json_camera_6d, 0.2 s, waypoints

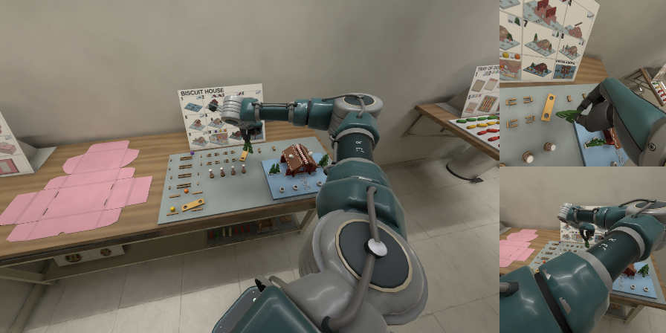R -6 -122 720, 1 63 77, 51 -67 54, 0, tips 15 35 125, 16 53 126, 6 44 66, -10 42 58, -22 41 53. Base. Head -43 49. Camera 630, 0 -66 -75
{"arm": {"position": [-0.006, -0.122, 0.720], "rotation": [-0.860, -0.387, 0.334, 0.511, -0.669, 0.540], "gripper": 0.000, "thumb": [0.015, 0.035, 0.125], "index": [0.016, 0.053, 0.126], "middle": [0.006, 0.044, 0.066], "ring": [-0.010, 0.042, 0.058], "little": [-0.022, 0.041, 0.053]}, "base": [0.000, 0.000, 0.000], "head": [-0.750, 0.849]}

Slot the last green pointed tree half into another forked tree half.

{"arm": {"position": [0.039, -0.108, 0.689], "rotation": [-0.656, -0.567, 0.497, 0.754, -0.512, 0.412], "gripper": 0.000, "thumb": [0.016, 0.042, 0.122], "index": [0.017, 0.044, 0.123], "middle": [0.006, 0.044, 0.066], "ring": [-0.010, 0.041, 0.059], "little": [-0.021, 0.041, 0.053]}, "base": [0.000, 0.000, -0.001], "head": [-0.734, 0.849]}
